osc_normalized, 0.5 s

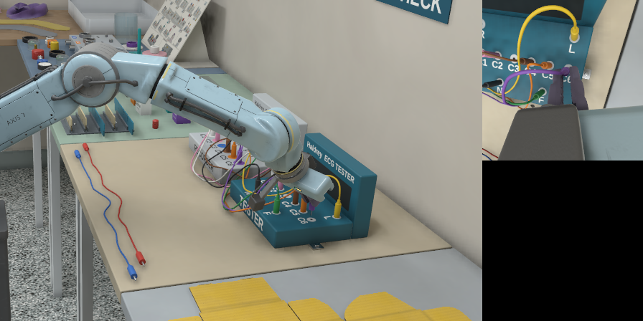R -154 -710 89, 23 -58 -79, -93 -37 0, 10. Base. Camera -1291 -114 659, 87 -34 -37, -34 -94 8

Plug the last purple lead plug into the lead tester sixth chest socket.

[-0.004, -0.009, -0.029, 0.000, 0.000, 0.000, 1.00, 0.000, 0.000, 0.000]
